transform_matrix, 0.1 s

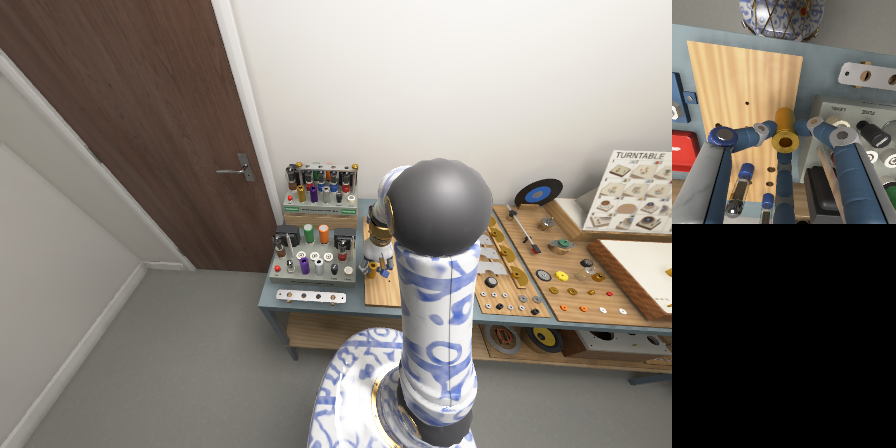R 412 53 973, 0 0 -100, 40 92 0, 21, tips 0 -17 145, 17 11 145, -16 10 145. Base. Head 3 48. Camera 19 155 1613, 67 4 -74, 5 -100 0
matrix: -0.917 0.398 0.003 0.412 0.398 0.917 0.000 0.053 -0.003 0.002 -1.000 0.973; gripper: 0.021; thumb: 0.000 -0.017 0.145; index: 0.017 0.011 0.145; middle: -0.016 0.010 0.145
base: 0.000 0.000 0.000
head: 0.055 0.837

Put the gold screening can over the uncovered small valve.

matrix: -0.887 0.461 0.003 0.399 0.461 0.887 0.000 0.092 -0.003 0.002 -1.000 1.006; gripper: 0.037; thumb: 0.000 0.020 0.116; index: -0.026 -0.015 0.100; middle: 0.027 -0.016 0.100
